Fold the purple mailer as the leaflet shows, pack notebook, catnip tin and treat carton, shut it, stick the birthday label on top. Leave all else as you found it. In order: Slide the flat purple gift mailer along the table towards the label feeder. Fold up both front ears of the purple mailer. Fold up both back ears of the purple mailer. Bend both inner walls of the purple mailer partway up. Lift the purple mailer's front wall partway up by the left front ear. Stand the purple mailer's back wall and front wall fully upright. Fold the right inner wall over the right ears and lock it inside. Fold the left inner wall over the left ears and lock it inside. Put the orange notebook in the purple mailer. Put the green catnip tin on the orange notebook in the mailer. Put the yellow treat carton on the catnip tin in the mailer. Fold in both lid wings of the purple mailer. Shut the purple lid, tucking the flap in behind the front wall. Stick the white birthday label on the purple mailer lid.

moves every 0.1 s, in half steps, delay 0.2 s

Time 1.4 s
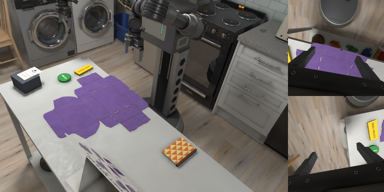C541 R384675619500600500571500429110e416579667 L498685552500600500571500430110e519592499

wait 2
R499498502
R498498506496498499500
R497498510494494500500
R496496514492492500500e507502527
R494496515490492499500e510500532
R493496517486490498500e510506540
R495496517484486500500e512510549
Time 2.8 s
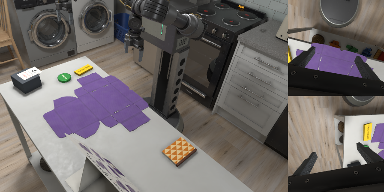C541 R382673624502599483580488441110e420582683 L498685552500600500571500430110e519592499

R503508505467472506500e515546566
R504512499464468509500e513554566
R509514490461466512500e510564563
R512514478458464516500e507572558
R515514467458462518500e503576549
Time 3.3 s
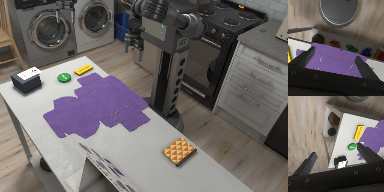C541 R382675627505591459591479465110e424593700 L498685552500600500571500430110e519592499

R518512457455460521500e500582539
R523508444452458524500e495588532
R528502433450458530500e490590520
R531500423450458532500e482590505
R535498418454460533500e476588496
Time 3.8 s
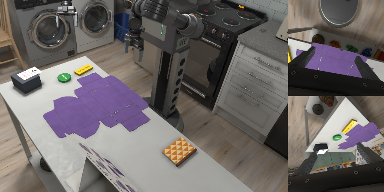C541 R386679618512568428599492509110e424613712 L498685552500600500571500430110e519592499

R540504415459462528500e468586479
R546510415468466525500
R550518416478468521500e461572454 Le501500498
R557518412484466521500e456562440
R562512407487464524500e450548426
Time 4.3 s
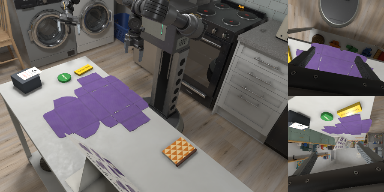C541 R395680597526542413588527539110e418635709 L498685552500600500571500430110e519592499

R568508409491462527500e450534418
R573502414493460527500e451516412
R577500421494456529500e451500404
R579502430498454531500e458488402
R577504444502456532500e462474403
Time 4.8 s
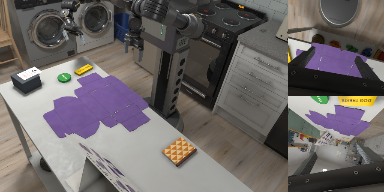C541 R412683574546540420563549560110e406647690 L498685552500600500571500430110e519592499

R574506456506456533500e465462399
R565506468507456537500e472448403
R553506479508456538500e482436406
R541504488510458540500e492430409
R526502495512462541500e498422415
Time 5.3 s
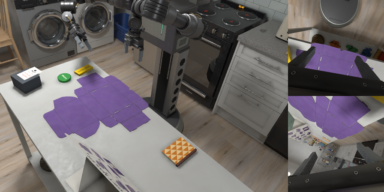C541 R431684561560557443518560578110e396639665 L498685552500600500571500430110e519592499

R514502502512464541500e503418426
R504500507512468541500e512416433
R492496512514470541500
R483492516514472541500e523418446
R476488518514474539500e527418453
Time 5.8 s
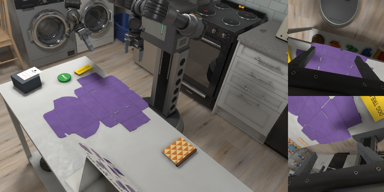C541 R437685560550581469471549582110e396620644 L498685552500600500571500430110e519592499

R472484519513478537500e531418461
R470482519512482532500e532428465
R468480518513484530500e531438471
R468480518511486528500e532444475
R471478517510490525500e530450481
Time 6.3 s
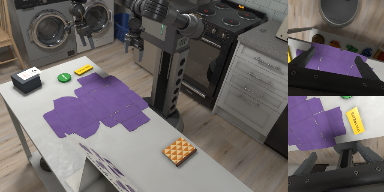C541 R431682564525596488441525576110e403599633 L498685552500600500571500430110e519592499

R475480516509492521500e525460486
R478480513508494517500e523466485
R481484509507494514500e520472489
R486488507506496510500e515480492
R493494504503498505500
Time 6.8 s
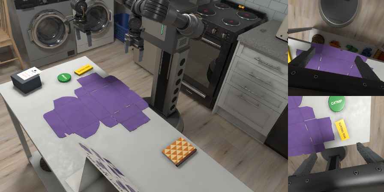C541 R423676569505600498431505572110e409588629 L498685552500600500571500430110e519592499

hold
hold
hold
B500500509
B500500525
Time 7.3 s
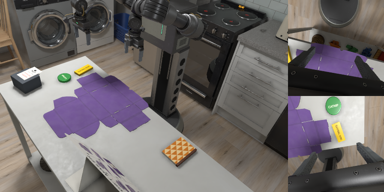C541 R421675569500600500429500570110e411585628 L498685552500600500571500430110e519592499

L502500499 B500500541
B500500545
B500500538
B500500521
B505500506
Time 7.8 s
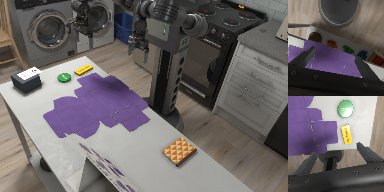C541 R427675555500600500422500562110e411585615 L506685546500600500579500438110e530592496

B513500498
R496502501500500500500 B517500498
B512500499
R501500496
hold
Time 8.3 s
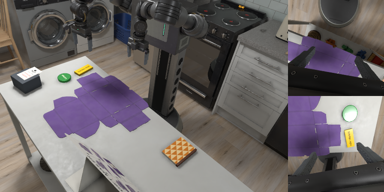C541 R425675549500600500420500560110e408585606 L504685542501600500580500440110e532592492

hold
hold
hold
L497502495
hold
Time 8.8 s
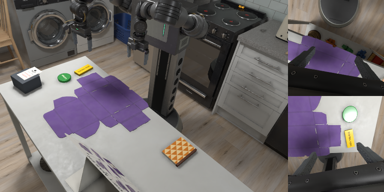C541 R425674549500600500420500560110e408585606 L504685542500600500580500440110e531592492

hold
hold
hold
R520530470495506495460 L499500498500454500460
R541558441491510489460 L500500500500408500460
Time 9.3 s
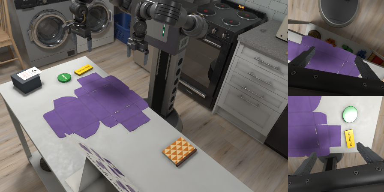C541 R425675549500600500420500560110e407585605 L504685542500600500580500440110e531592492

R553574427489512489460 L500500500500386500460
R553574425489514489460 L499502496500390500500e502498501
R553572427489514489460 L493506486502416499500
R553574427489514489460 L488508476504444499460
R550576429489512489460e507564442 L484512467504458499460
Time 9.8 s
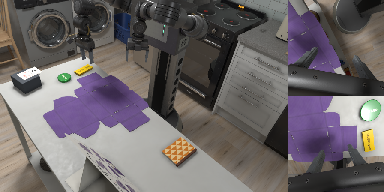C541 R436690534508599492427511567056e406595594 L503685541501600500599499514090e531593491

R547580434489512489466e508566448 L485514463504462499460
R533582455490508491500e505568460 L485514465505462497460
R517584476e499566473 L484512467505462497460
R506584491496502499500e499562479 L482510468504462499461
R501576498498502499500 L482512468504464499500
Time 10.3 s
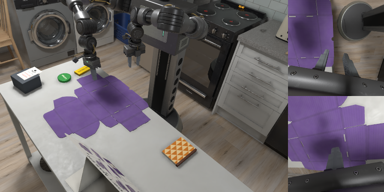C541 R446708519515597484434523572000e408612580 L500688533502600504588497547039e535597485

R500548500 L482512466504464499500
R500518500 L483512464504462499500
L484512467504462499500
L484512469504462499500
L484512467504462499500
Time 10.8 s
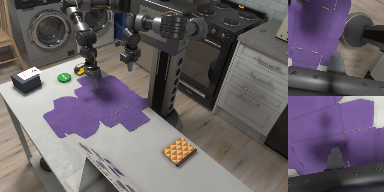C541 R447723518516597482435524572000e408623576 L495691524501600509568493573000e539603480

L482512466504462499500
L482512466504462499500
L482512466504462499500
L482514466504462499500
L483512464504462499500
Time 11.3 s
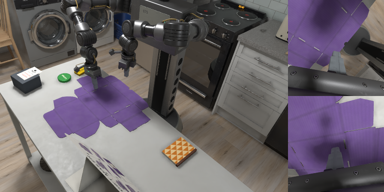C541 R447723518516597482435524572000e408623577 L490695515498599514536488593000e543608476

L482512466504462499500e511510491
L482512466504462499500e508512492
L480512466504462499500
L482512466505462497500
L482512466505462497500
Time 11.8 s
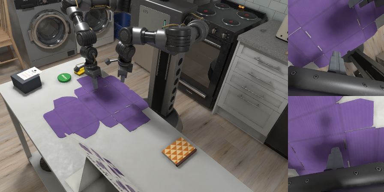C541 R447723518516597482435524572000e408623577 L486698506494598516503484599000e545613473

L483512464504462499500
L483512464504462499500
L482512466504464499500
L482512466504462499500
L480514466504462499500
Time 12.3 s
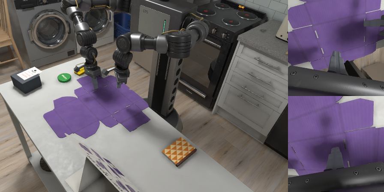C541 R447723518516597482435524572000e408623577 L481701497490598518469479593000e546618471

L482520466504462499500
L482528466504464499500
L487546472504470499500
L491566481502480499500
L494578490500490500500
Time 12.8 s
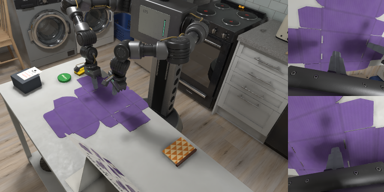C541 R447723518516597482435524572000e408623577 L476707488485597518440476577000e546624470

L497574497
L500548500
L500518500
hold
hold
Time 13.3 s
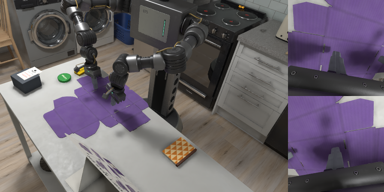C541 R447723518516597482435524572000e408623577 L475723486484597518435476573000e544636470

hold
R501520496 L502518499500498500500
R502536492 L505534497502498501500
R503538495 L505536497
R501526496 L501526498
